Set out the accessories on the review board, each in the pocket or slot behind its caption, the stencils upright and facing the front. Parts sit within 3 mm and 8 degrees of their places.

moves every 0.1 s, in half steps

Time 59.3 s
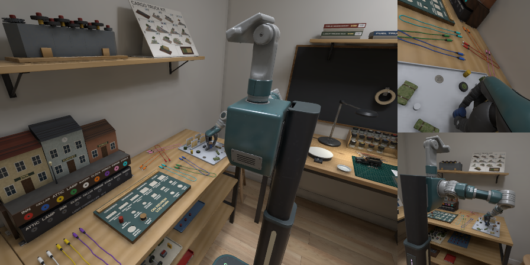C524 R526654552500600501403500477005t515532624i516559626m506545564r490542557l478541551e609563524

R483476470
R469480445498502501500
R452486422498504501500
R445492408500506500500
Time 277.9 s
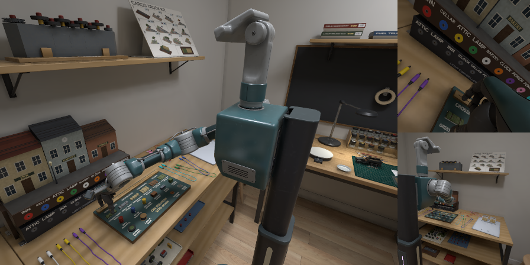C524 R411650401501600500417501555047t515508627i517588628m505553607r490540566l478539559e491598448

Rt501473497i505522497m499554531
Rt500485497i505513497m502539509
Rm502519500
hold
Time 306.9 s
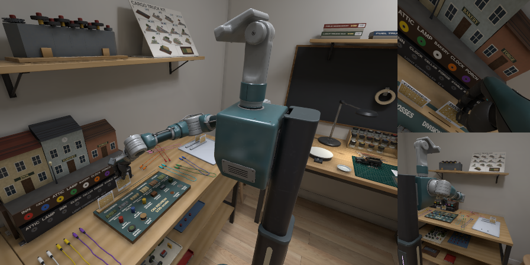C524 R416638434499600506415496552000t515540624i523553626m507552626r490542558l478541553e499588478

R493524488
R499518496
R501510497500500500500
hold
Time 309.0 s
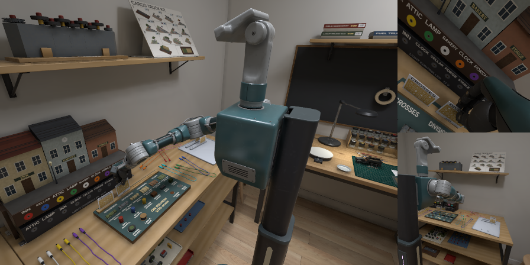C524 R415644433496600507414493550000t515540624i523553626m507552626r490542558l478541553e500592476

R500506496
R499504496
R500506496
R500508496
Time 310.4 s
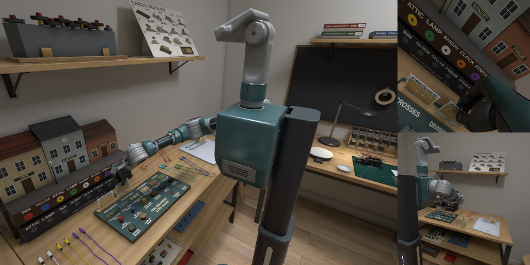C524 R415644433496600508413492549000t514540625i523553626m507552626r490542558l478541553e499592476

R500480496509502501500
R500486496509502501500
R501492497506500500500
R499496498504500499500
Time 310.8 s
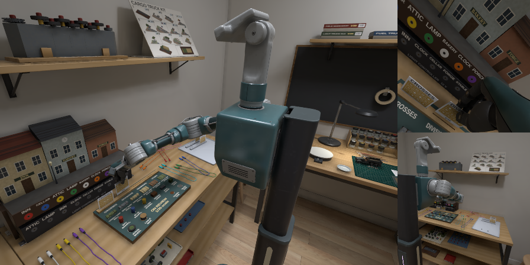C524 R415642433496599513414490550000t514540625i523553626m507552626r490542558l478541553e498591475

hold
hold
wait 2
R504506499e499496503
R504512500
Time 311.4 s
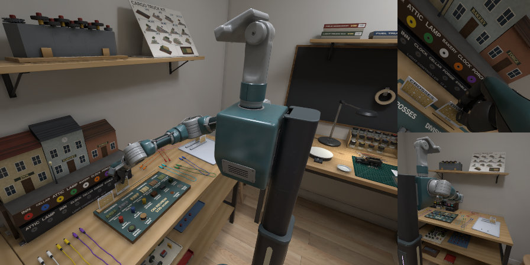C524 R415642433496599514414490550000t514540625i523553626m507552626r490542558l478541553e497590474

R504514500
R504512499
R503510497
R501508497
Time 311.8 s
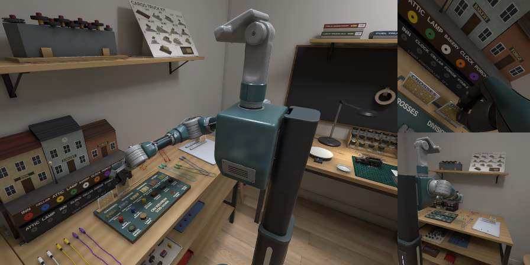C524 R415645433496599514414490550000t514540625i523553626m507552626r490542558l478541553e498591475

R501506497
R500504496
R500504496
R499504496
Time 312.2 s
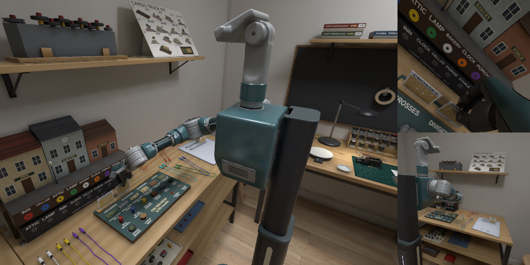C524 R415646433496599514414490550000t514540625i523553626m507552626r490542558l478541553e498592474

R499504498t502508498
R501504497
hold
hold
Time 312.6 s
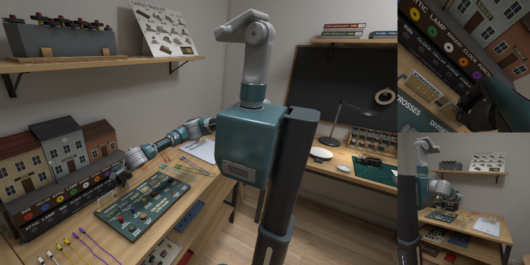C524 R415647433496599514414490550000t514540625i523553626m507552626r490542558l478541553e498592474

hold
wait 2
R501502502496500501500
R502504506492500503500
R505506507491500503500
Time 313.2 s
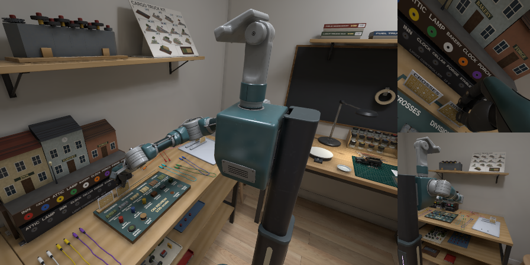C524 R415647433496599511414490550000t514540625i523553626m507552626r490542558l478541553e499593475

R503504503492500503500
hold
hold
Rt501505498i500497499m499497498
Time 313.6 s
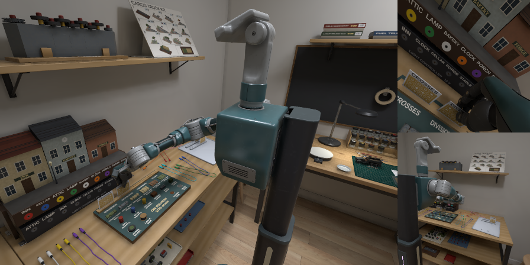C524 R415648434494600508414491550000t514540625i524553626m506552626r490542558l478541553e500593476

Rt500502500i500499500m500499500
Rt500499500i500501500m500501500
Rt500499500i499502500
Rt500498500i500502500m500502500
Rt500498500i500503500m500503500
Rt500495500i500505500m500507500r500500501l500500501
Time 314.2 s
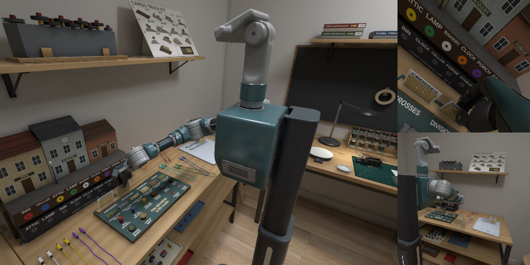C524 R415648434494600508414491551002t514538625i524555626m507554626r490542558l478541553e500593476

Rt501495499i500506499m500507499r500499504l500499504
Rm500505499r500499505
Ri500502500l500500503
Rr500499503l500500502
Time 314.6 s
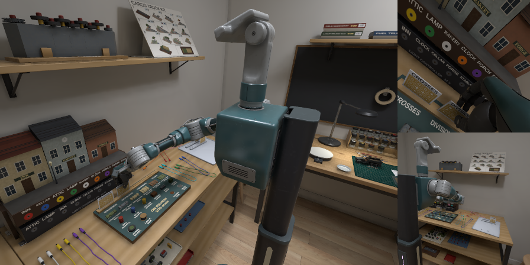C524 R415648434494600508414491550013t515533624i524561625m507561625r490541563l478540557e500593476

Rm500499500r500499503
Rr500500502
Rr500500502l500500501
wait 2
R502490499l501499501
R503478503
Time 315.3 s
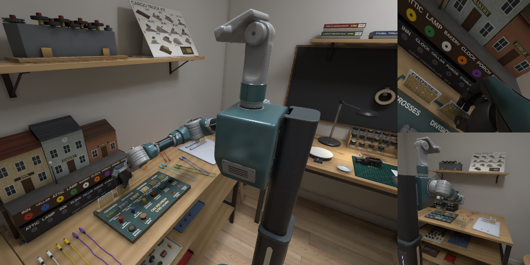C524 R415647434494600508414491550013t515533624i523560626m507560625r490540566l478540559e500593476

R512462515
R523454532500502500500m500501500
R540456556e534474558
R553466579499502498500e552476572
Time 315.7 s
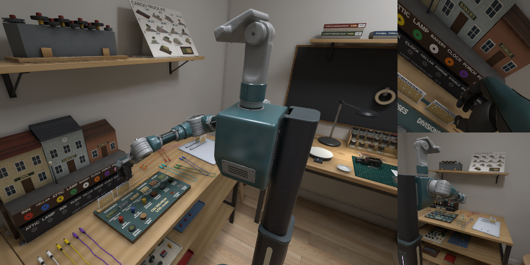C524 R419639440494600508415491551013t515533624i523560626m507561625r490540566l479539559e504590483

R562480592497502499500e570482579
R563492596497504499500e579490575
R563496594e583488568
R564500592499504498500e587488562
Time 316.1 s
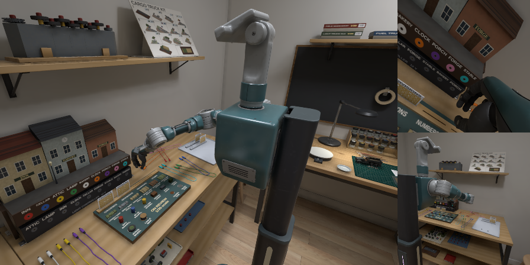C524 R432637460494600507416492553013t515533624i523560626m507561625r490540566l479539559e519587498

R564500593e589482557
R563502596499504498500
R563500596497504499500
R563502594
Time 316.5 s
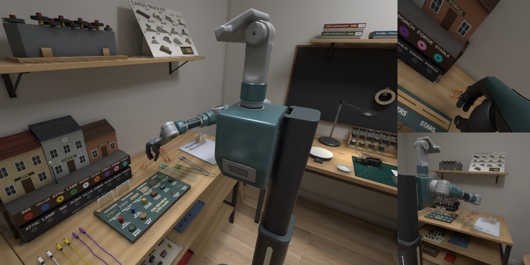C524 R444637479495600506417493555013t515533624i523560626m507561625r490540566l479539559e538583509

R564502593499502498500
R563500594499504498500e591470526
R563500594e589466521
R563500594497504499500e588470514
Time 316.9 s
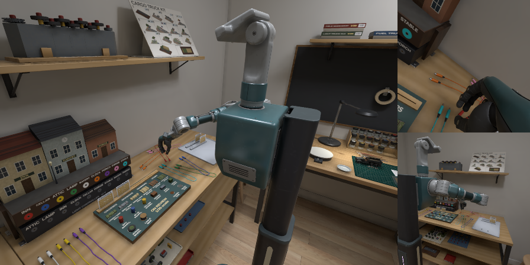C524 R457637499496600505418494557013t515533624i523560626m507561625r490540566l479539559e557578514

R564500593e586472509
R564500593e581470504
R563500596500504500500e575472500
R563500596499504498500e565472497
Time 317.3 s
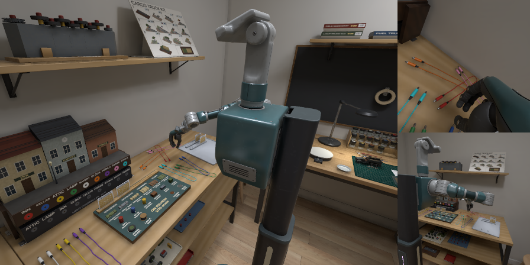C524 R470638518497600504419495558013t515533624i523560626m507561625r490540566l479539559e573572515

R563500594499504498500
R563500594
R563500594498504501500
R563500596
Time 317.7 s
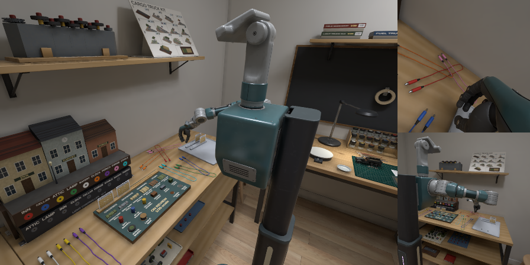C524 R483638538498600503420496560013t515533624i523560626m507561625r490540566l479539559e585568513

R565500595499504498500
R564500593499504498500
R563500594
R563498594500502500500
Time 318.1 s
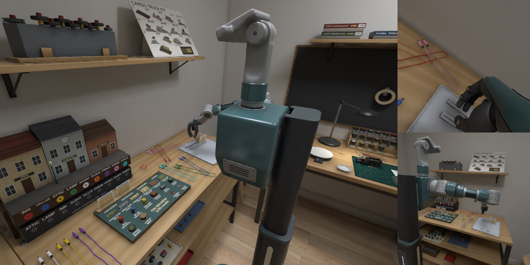C524 R496639557499600502421498562013t515533624i523560626m507561625r490540566l479539559e591565512

R562498592499502498500
R560498587499504498500
R552502577
R545506564500502500500
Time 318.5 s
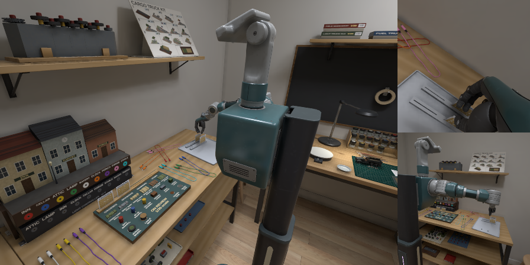C524 R508639575500600501423499563013t515533624i523560626m507561625r490540566l479539559e591565512

R531516544
R518524525e482508504
R507524508
R503516501
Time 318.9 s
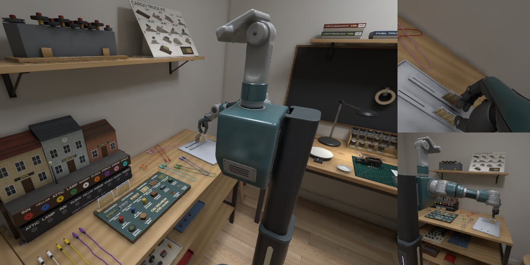C524 R513643582500600500423500564013t515533624i523560626m507561625r490540566l479539559e589566512

hold
R500502496
hold
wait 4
R500496494
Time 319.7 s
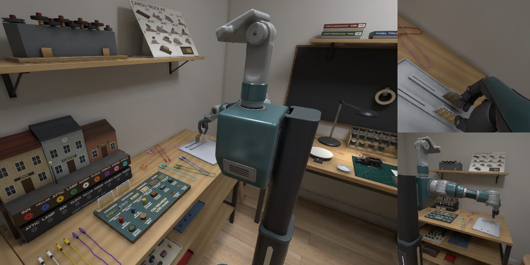C524 R513645582500600501423499564013t515533624i523560626m507561625r490540566l479539559e588567513

hold
hold
hold
R499506496499502498500
R499516496
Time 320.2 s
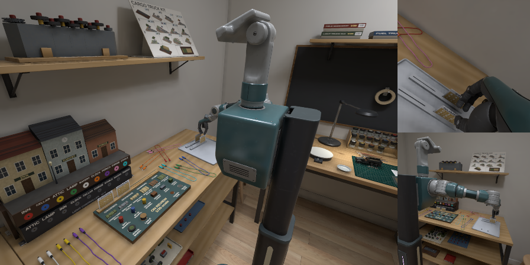C524 R513645582500600501423500564013t515533624i523560626m507561625r490540566l479539559e588567513

R499526496
R501528497
R500524496
R500516496
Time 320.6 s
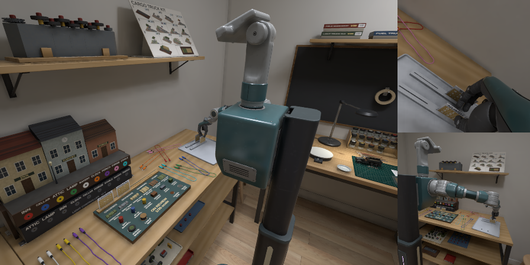C524 R513651582501600500423500564013t515533624i523560626m507561625r490540566l479539559e586569513

hold
hold
hold
Rt500504500i500495500m500495500
hold
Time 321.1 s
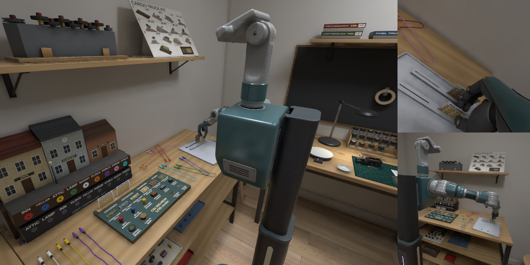C524 R513652582501600500423500564012t515533624i523560626m507560625r490540566l479539559e586570513

Rt500504500i500494500m500495500
Rt500504500i500494500m500495500
Rt500504500i500494500m500495500
Rt500504500m500495500
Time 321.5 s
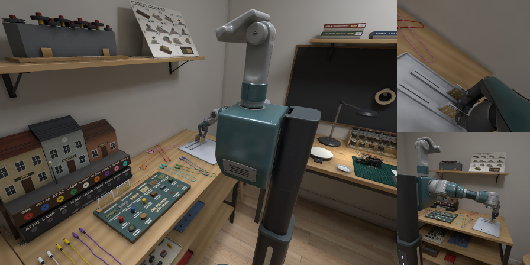C524 R513652582501600500423500564000t515538624i524553626m507554625r490540566l479539559e586570513

Rt500501500m500499500
Rt500505498i499496498m499499498r500500499l500500499
Rt501507497i499496498m499498498r500500497l500500497
Rt501509497i499496498m500497498
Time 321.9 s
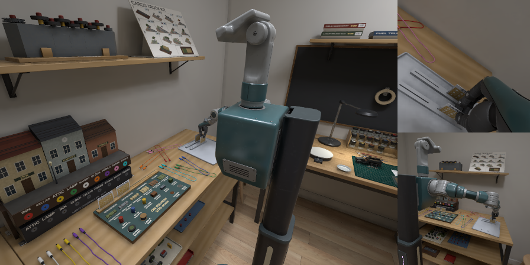C524 R513652582501600500423500564000t515539624i524551626m506552625r490540565l479539558e586570513

Rt501508498i499495499m500497500r500500497
Rt500507498r500500497l501501498
R500490496l501501498
R500482496r500500497l500501498
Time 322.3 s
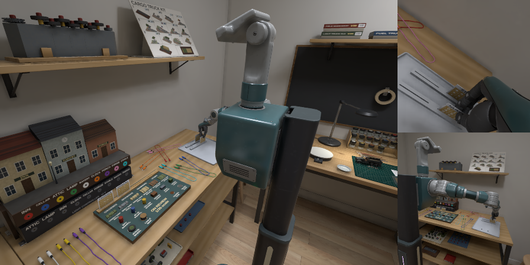C524 R513651582501600500423500564000t515539624i524551626m506552626r490540562l479540555e586569513

R499472496
R500468496r500501498l500501498
R500472496
R500480496
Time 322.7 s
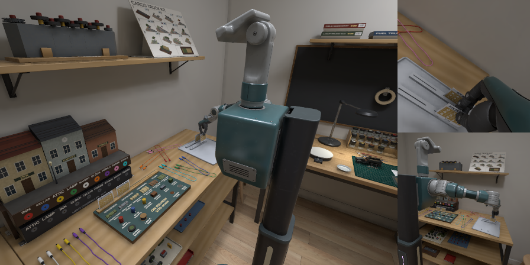C524 R513646582501600500423500564000t515539624i524551626m506552626r491541559l479541553e588568513

Rt501507498m500497498r499501499
hold
hold
R500490496
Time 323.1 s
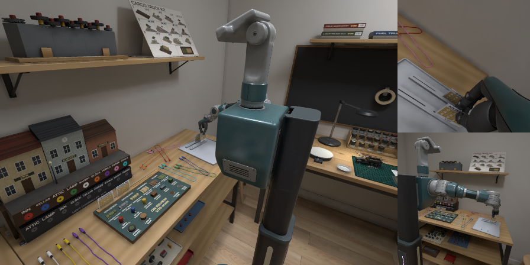C524 R513645582501600500423500564000t515539624i524550626m507552625r490542559l479541553e588567513

R497480491
R483474472
R468478448
R454484423502498499500
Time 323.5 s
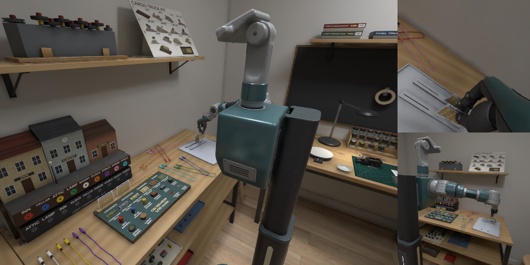C524 R509642577501600500423500564000t515539624i524550626m507552625r490542559l479541553e590566512

R445490409503498501500
R438494401503498501500
R437496400503498501500
R437496400e481504505
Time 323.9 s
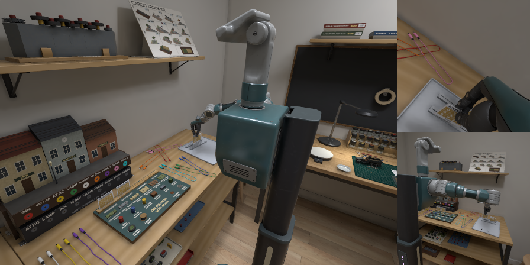C524 R497640560500600503423498563000t515539624i524550626m507552625r490542559l479541553e590566512

R437496400502498499500e475504507
R438494401
R437496400503498501500
R438494401
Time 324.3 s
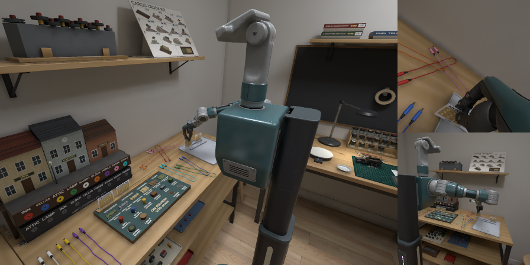C524 R485639540500600504422497563000t515539624i524550626m507552625r490542559l479541553e584567514

R437496400503498501500
R438494401
R438496401502498499500e436524505
R438496401502498499500e429520503
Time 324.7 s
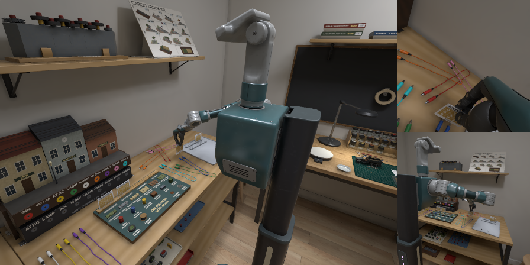C524 R472638521499600506422496562000t515539624i524550626m507552625r490542559l479541553e573572515

R438494401504498500500e421522499
R438494401e419524496
R438494401503498501500
R437496400502498499500
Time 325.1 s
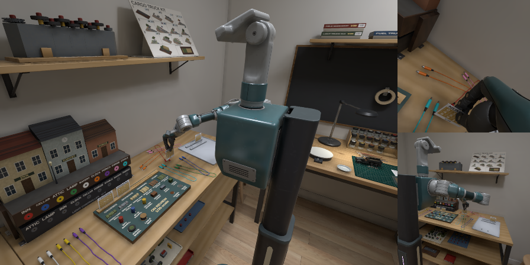C524 R459637502499600508421494561000t515539624i524550626m507552625r490542559l479541553e557577514

R437496400502498499500
R440496401503498501500e404522471
R438494401503498501500e405518467
R438494401504498500500e402514459
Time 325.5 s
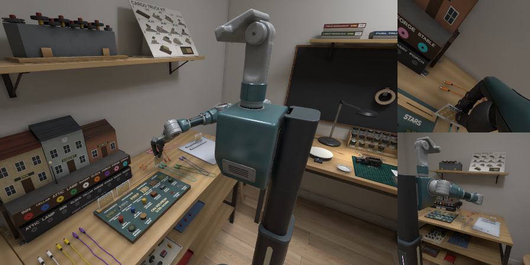C524 R446637482498600509420493560000t515539624i524550626m507552625r490542559l479541553e538582509

R438494401
R441496404503498501500
R445498408503498501500
R448498417e427508446
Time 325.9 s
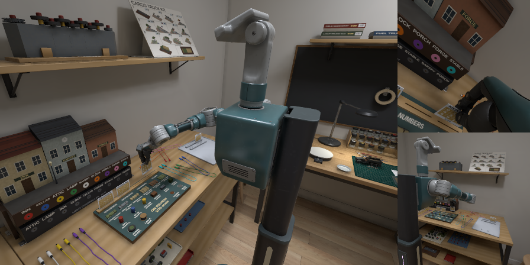C524 R434636463498599511420492559000t515539624i524550626m507552625r490542559l479541553e519586499

R455500429t502508498
R469512452
R484524469
R494526485
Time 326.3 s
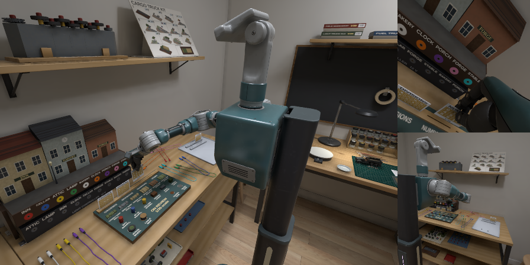C524 R427638453498599511419492559000t515539625i524551626m507552625r490542559l479541553e510587491

R498518494501498502500
R501510497
R501504497
hold
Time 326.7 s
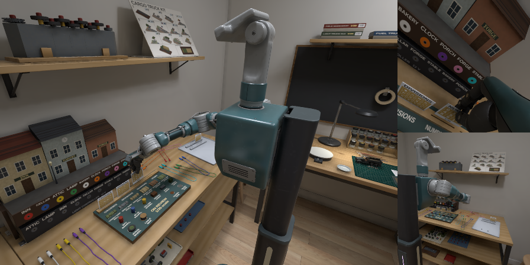C524 R427641452497599511419491558000t515539625i524551626m507552625r490542559l479541553e510589490

hold
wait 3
R502500499
hold
R502500499
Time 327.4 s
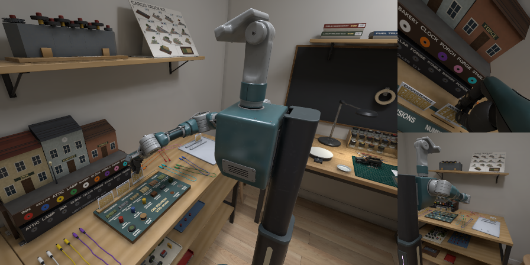C524 R427641453497599511419491558000t515539625i524551626m507552625r490542559l479541553e510589490

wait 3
R501504497
R501510497
R501512497
R501510497502500499500
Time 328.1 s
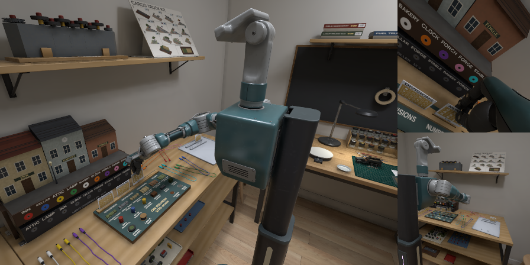C524 R427643453497599511419491558000t515539625i524551626m507552625r490542559l479541553e511590490

R501508497
R501508497
R500506496
R500506496
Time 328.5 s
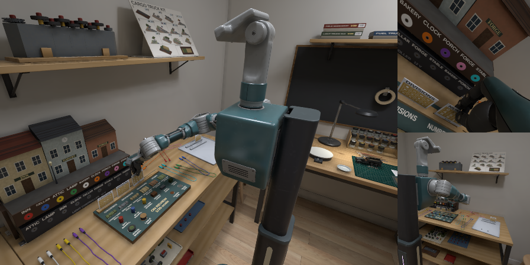C524 R427644453498599512419491558000t515539625i524551626m507552625r490542559l479541553e510591489

R500504496
R500504496
R500504496
R501506497
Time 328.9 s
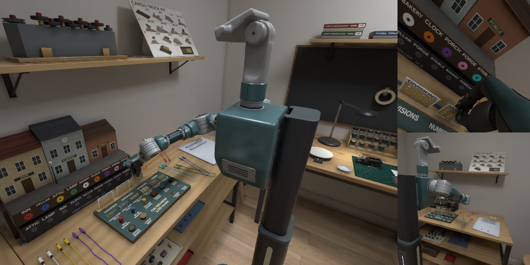C524 R427645452498599512419491558000t515539625i524551626m507552625r490542559l479541553e510591489

hold
hold
hold
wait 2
R503502501494500502500
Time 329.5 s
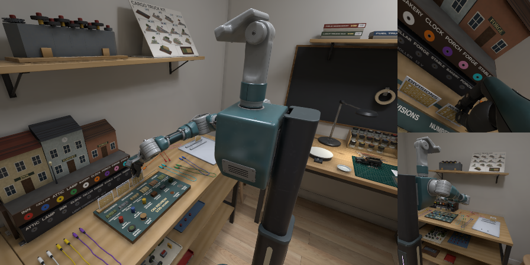C524 R427646452498599512419491558000t515539625i524551626m507552625r490542559l479541553e510591489

R504504505491500503500
R507504506491500505500e516500515
R503502503493500505500
hold
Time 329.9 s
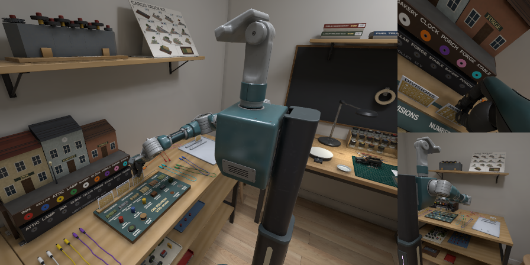C524 R427647454495600506419492559000t515539625i524551626m507552625r490542559l479541553e513592491

R501500497498500501500
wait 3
Rt500504498i499498499m500499499
Rt500499500i500499500m500499500
Ri500501500m500501500
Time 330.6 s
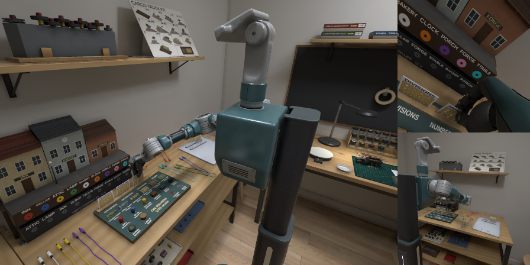C524 R427647453494600506419492559000t515538624i524551626m507552625r490542559l479541553e514592492

Rt500498500i500502500m500502500
Rt500498500i500503500m500503500
Rt500497500i500503500m500503500
Rt500495500i500510500m500506500r500500502l500499502
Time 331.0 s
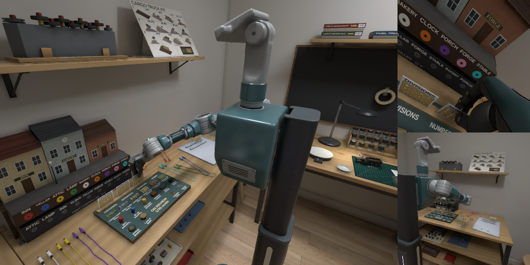C524 R427647453494600506419492559004t515536625i524554626m507555625r490542559l479541553e514592492

Rt500497500i500507500r500499505l500498503
Rl500499502
Rr500499505l500500502
Rr500500502l500500502
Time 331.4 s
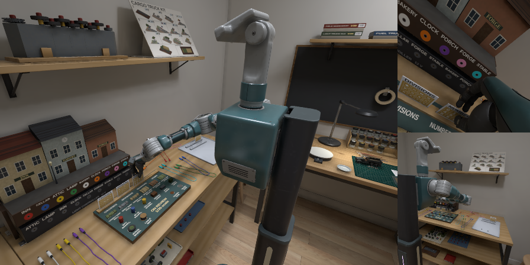C524 R427647453494600506419492559013t515533625i524560626m507560625r490540564l478540556e514592492

Rr500500502
Rl500500502
hold
Rt500501500
Rl501500501
R501490497
R503480501t500499500m500501500
